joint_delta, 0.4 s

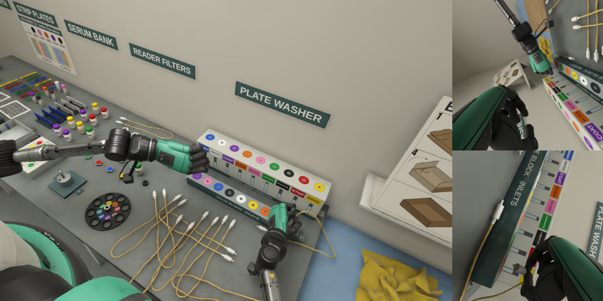R joints 9 54 -35 103 -37 -29 17, 557 -323 85, 76 -55 -33, 60 80 6, 0, tips 15 38 107, 19 51 109, 6 45 63, -10 43 56, -22 42 51. L joints 39 41 -54 122 36 -32 -58, 485 -31 240, 91 -24 -33, 25 97 -1, 6, tips 17 -32 106, 18 -62 108, 6 -44 74, -10 -40 66, -21 -39 59. Torso joints 352. Base. Camera 77 -306 754, 63 32 -70, 51 -86 7

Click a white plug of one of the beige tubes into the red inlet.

R505514498516523491489500t503510495i501490494m500500500r500500500l500500500 Lt500500500i500500500m499500500r500500500l500500500 B500500500
